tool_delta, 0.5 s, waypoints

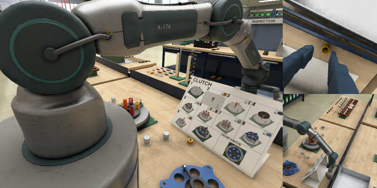R 486 417 615, -1 100 -1, 70 0 -71, 40. Base. Camera 494, 0 42 91, 100 1 0

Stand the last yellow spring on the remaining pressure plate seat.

R502499552499501501500 B500500500
